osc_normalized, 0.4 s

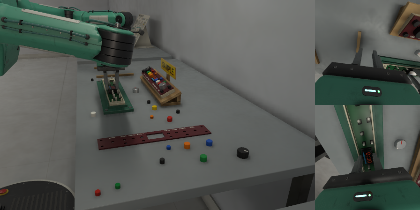R 481 38 842, -1 0 -100, 100 0 -1, 32. L 587 300 888, 0 -1 -100, 0 -100 1, 31. Base. Camera 374 -1029 1179, 26 89 -37, 96 -28 0

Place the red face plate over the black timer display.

[0.026, -0.132, 0.153, -0.001, 0.001, -0.124, -0.31, 0.000, 0.000, 0.000, 0.000, 0.000, 0.000, 0.43, 0.000, 0.000, 0.000]
